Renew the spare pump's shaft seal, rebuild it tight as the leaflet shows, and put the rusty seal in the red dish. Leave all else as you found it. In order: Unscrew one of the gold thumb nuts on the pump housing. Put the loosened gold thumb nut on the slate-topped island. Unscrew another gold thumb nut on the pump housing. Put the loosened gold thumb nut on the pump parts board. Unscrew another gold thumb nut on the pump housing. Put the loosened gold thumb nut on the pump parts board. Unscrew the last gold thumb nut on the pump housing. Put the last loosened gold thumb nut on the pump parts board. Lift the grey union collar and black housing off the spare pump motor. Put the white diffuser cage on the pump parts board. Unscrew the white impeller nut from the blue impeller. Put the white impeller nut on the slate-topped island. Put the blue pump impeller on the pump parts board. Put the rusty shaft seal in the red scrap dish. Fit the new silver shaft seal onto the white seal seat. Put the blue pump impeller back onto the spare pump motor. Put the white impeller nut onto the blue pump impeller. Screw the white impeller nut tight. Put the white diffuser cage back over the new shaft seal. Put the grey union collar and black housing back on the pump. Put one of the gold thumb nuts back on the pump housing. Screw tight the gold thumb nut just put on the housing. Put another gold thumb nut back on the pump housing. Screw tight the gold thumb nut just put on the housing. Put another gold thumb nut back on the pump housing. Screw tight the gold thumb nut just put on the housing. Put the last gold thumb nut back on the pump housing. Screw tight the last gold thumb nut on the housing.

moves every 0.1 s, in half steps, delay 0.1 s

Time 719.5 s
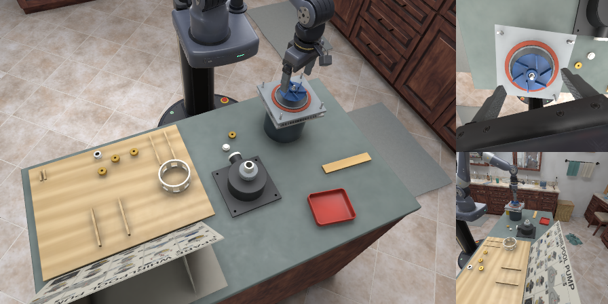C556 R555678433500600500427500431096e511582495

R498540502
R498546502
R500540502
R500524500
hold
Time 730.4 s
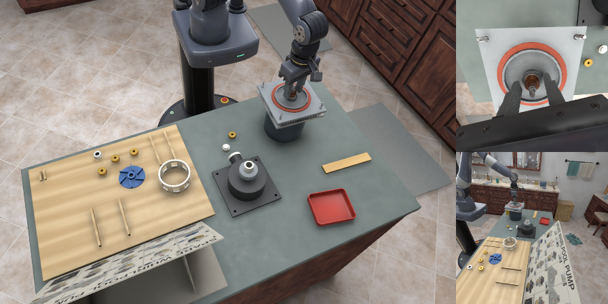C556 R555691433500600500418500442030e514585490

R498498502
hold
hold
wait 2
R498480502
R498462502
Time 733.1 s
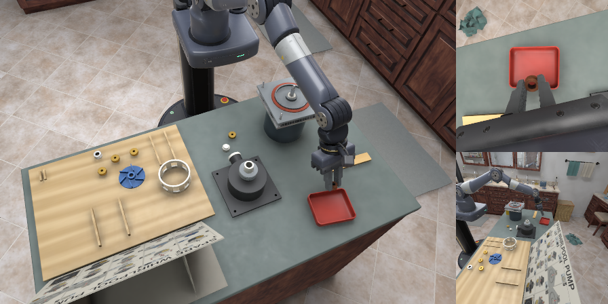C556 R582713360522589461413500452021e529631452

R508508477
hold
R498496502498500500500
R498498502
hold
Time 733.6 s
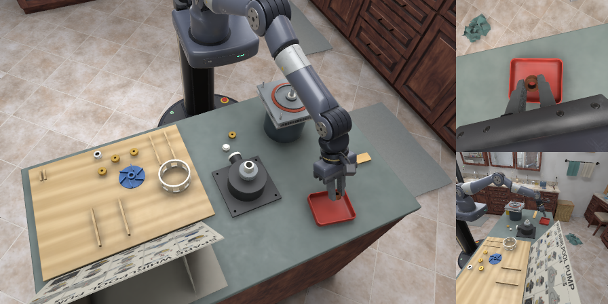C556 R583714357523588458413500451021e530634451

R500502500
R500520500
R500542498
R498560498
R498560500
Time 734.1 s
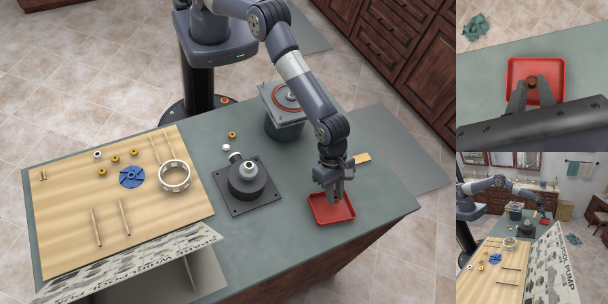C556 R584723357523588458413500451021e531640450

R498550502
R500532502
R500514502
hold
hold
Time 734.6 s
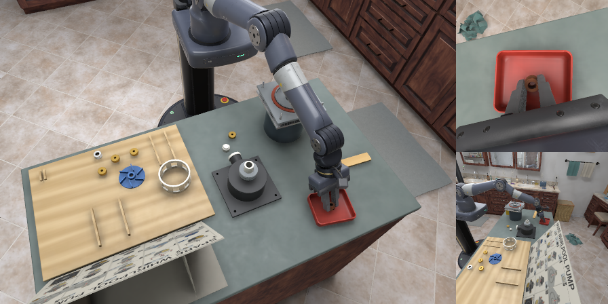C556 R584731357523588458413500451021e531645449

hold
R498498500500500500519
hold
hold
hold
hold
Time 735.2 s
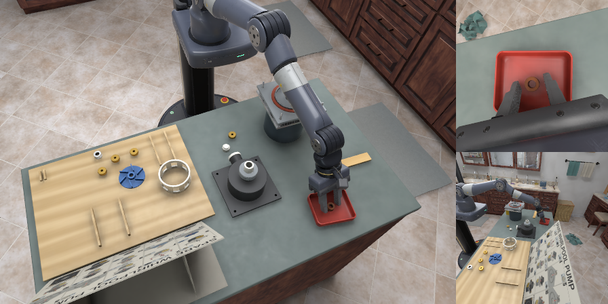C556 R584731356523588458413500451040e531645449

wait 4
R497496504
hold
hold
hold
R500480502
R496462501
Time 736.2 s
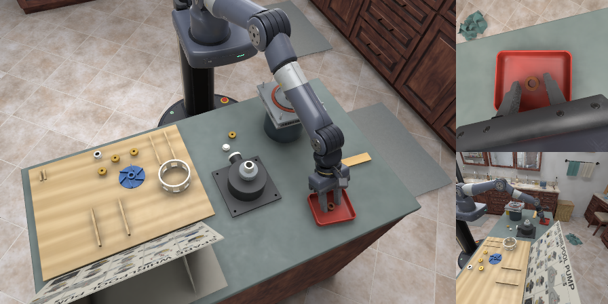C556 R584731357523588458413500451040e531645449

R474456499500504498500
R445464498502510498500
R418462495504514499500
R397458495507518497500
R385460497507522497500
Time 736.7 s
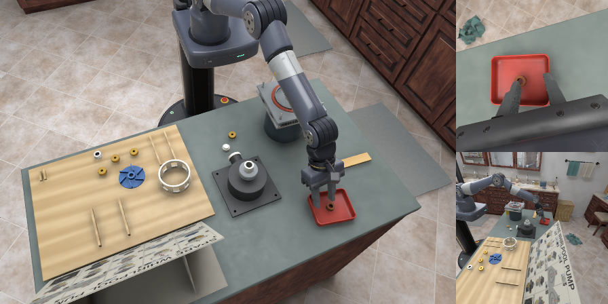C556 R571720355521588458409502458040e523630449

R382464500507522497500
R379468504507522497500
R381470506507522497500
R378472508507524497500
R382476510509524498500
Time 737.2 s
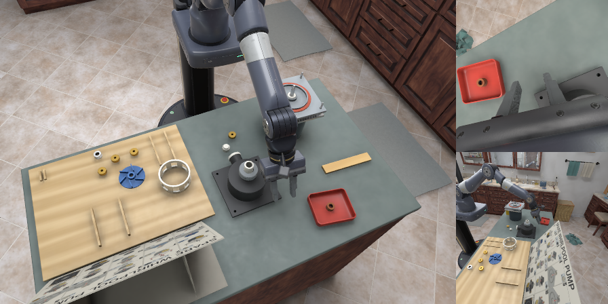C556 R542712355516590459403506476040e510619451

R379480514509524498500
R381484516509524498500
R378488520509524498500
R378492522509524498500
R381494526509524498500
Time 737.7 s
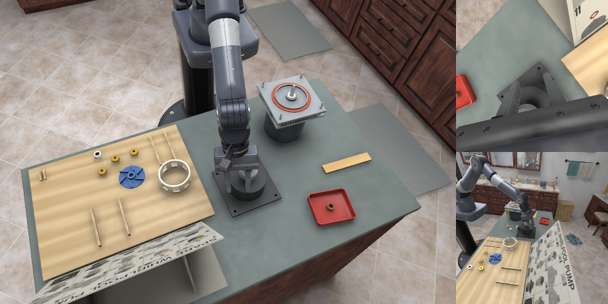C556 R507707359509593464401510501040e493610454

R382498531509524498500
R383502535509524498500
R383508537511524496500
R384512541511524496500
R386514544513522498500
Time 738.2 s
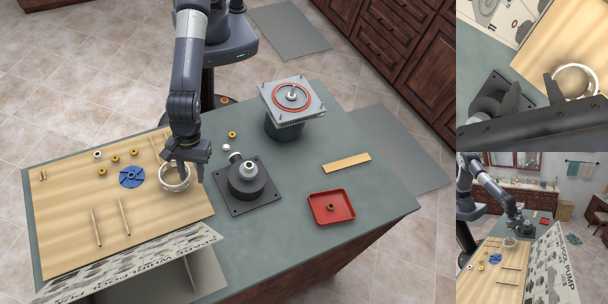C556 R478707366505595470403512522040e481607456

R390516546513520498500
R389520548513520498500
R391522551512518500500
R389522550512516500500
R391520551514514499500
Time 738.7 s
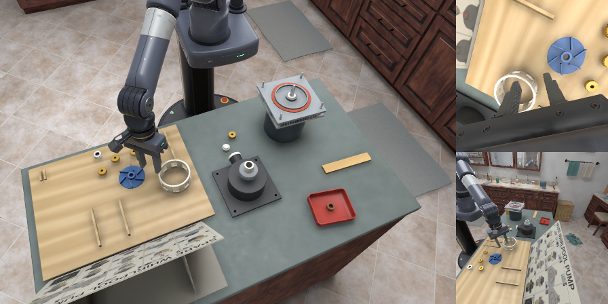C556 R445713379502598481410510543040e463609458

R391520549514514501500
R389520548514512501500
R390516544512510500500
R390512542512508500500
R397510540512506502500
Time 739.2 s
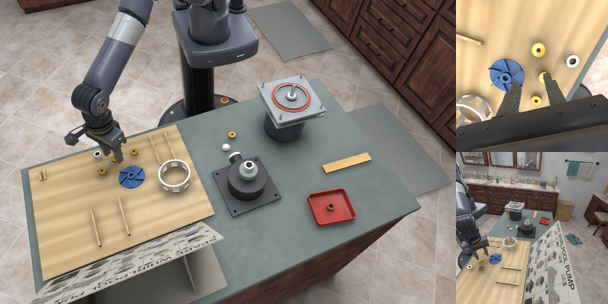C556 R418718390501600492415505553040e451616459

R419506530510506502500
R445504520506504501500
R473500511
R493498505502500502500
hold
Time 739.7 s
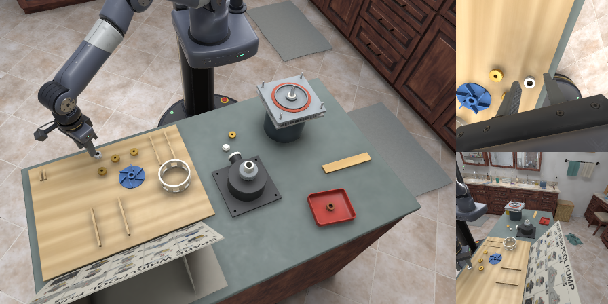C556 R398720396501600500417501556040e441624460

hold
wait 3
R504498501
hold
hold
hold
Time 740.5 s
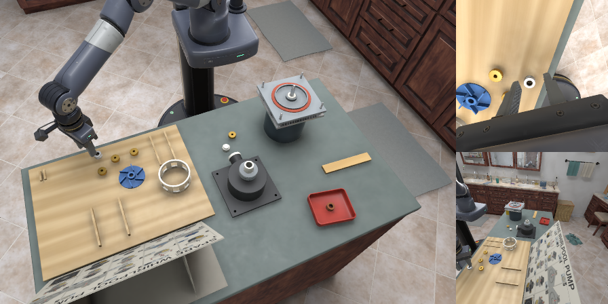C556 R399720396500600500417500556040e441624459

R511510506
R521520510
R524530511
R519534510
R511536506
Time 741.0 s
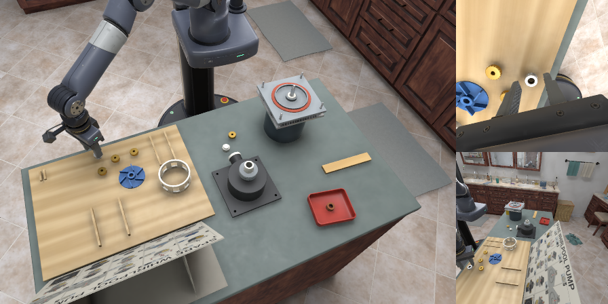C556 R402725398500600500417500556040e442623459

R504530503
R502518502
hold
hold
R502498502500500500460
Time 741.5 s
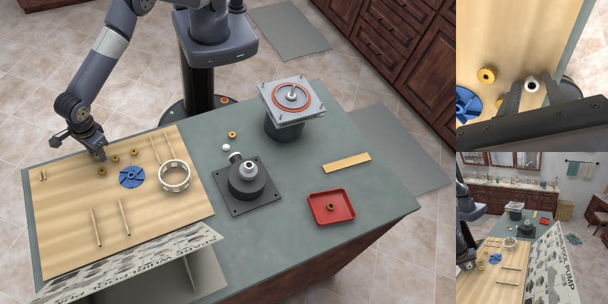C556 R403731398500600500417500556040e442626458

hold
hold
hold
hold
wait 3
R502476500500498500500
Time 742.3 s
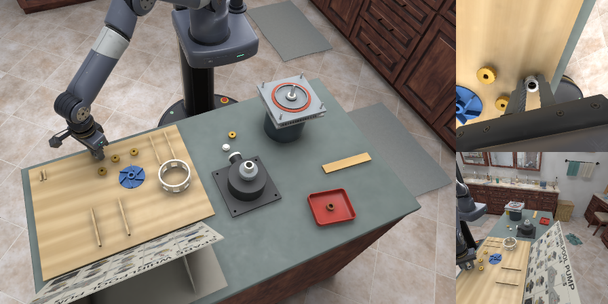C556 R403731398500600500417500556022e442626458

R509450498500496500500
R528428491498492500500
R554418484500486500500
R583422479500482500500
R608436480500480500500
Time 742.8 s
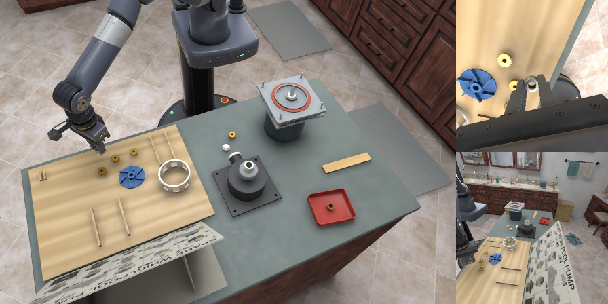C556 R409717396500600500414500551022e447617460

R619450486500478500500
R625456493500476498500
R624462503500476498500
R628464510500472500500
R625466517500470500500
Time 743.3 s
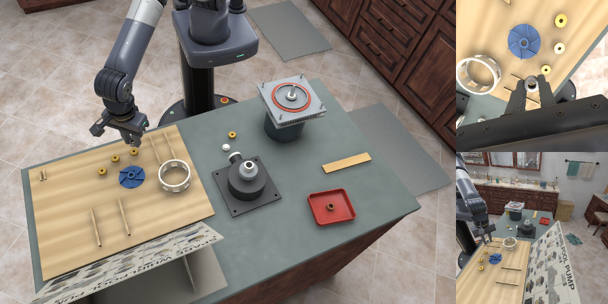C556 R444703394500600500404500529022e468600464

R626464522500468498500
R623462527500466498500
R622462531500464500500
R622462535500464500500
R619464539502466498500
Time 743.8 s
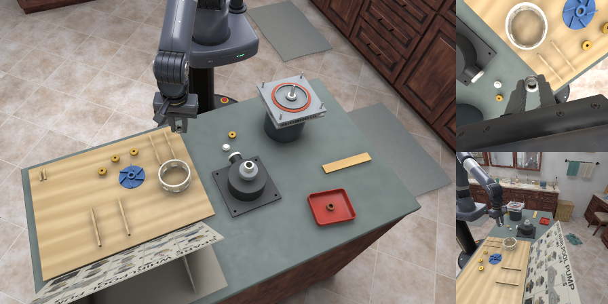C556 R474694400499600499400499501022e482591472

R618464543502466498500
R616462544500468498500
R615462546500470498500
R615462548500472500500
R613464550500474500500
